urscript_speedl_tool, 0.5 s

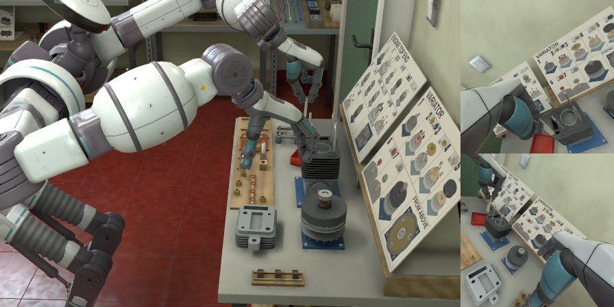R 91 611 1064, 0 100 0, 96 0 29, 111, tips 21 -8 153, 30 124 155, 6 124 155. L 199 630 1422, 9 100 1, -99 9 -7, 0, tips 21 -46 153, 25 -68 155, 8 -55 79. Base. Camera 896, -1 49 87, 100 1 0

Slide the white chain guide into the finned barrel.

speedl(in_tool([0.000, 0.000, 0.000, 0.00, 0.00, 0.00]), a=5) # right
rq_move(17) # right
set_thumb([0.000, 0.000, 0.000]) # right
set_index([0.000, 0.000, 0.000]) # right
set_middle([0.000, 0.000, 0.000]) # right
speedl(in_tool([0.010, -0.010, 0.044, 0.00, 0.00, 0.00]), a=5) # left
rq_move(255) # left
set_thumb([0.000, 0.000, 0.000]) # left
set_index([0.000, 0.000, 0.000]) # left
set_middle([0.000, 0.000, 0.000]) # left
set_base([0.000, 0.000, 0.000])
